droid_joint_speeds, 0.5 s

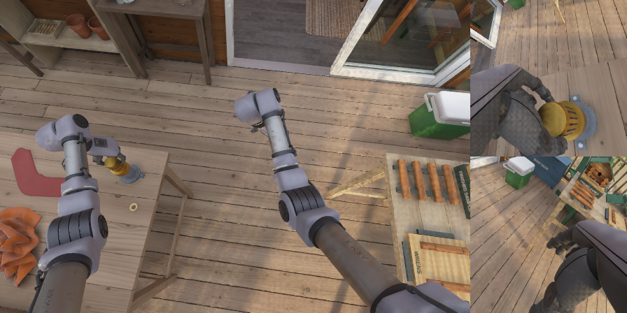R joints 35 -7 64 141 103 -77, 579 -202 974, 10 6 -99, -25 -96 -8, 96, tips 15 -12 123, 26 105 124, 5 106 125, -16 106 122, -40 102 103. L joints 41 17 47 32 -89 -92, 564 409 956, -4 30 -95, -17 94 30, 32, tips 16 -14 124, 23 -77 126, 5 -45 62, -12 -43 56, -28 -40 51. Torso joints 630. Base. Camera 215 -9 1717, 36 -6 -93, -16 -99 0

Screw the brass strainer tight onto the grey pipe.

[-0.01, 0.00, 0.01, 0.00, 0.00, 0.00, 0.00, 0.000, 0.000, 0.000, 0.000, 0.000, 0.000, 0.000, 0.000, 0.000, 0.000, 0.000, 0.000, 0.000, 0.000, 0.000, -0.43, 0.15, 1.07, 0.21, -0.30, 0.34, 0.57, -0.001, 0.014, 0.000, 0.002, -0.019, 0.000, 0.000, 0.004, 0.014, 0.000, 0.005, 0.011, 0.002, 0.004, 0.010, 0.000, 0.000, 0.000, 0.000]
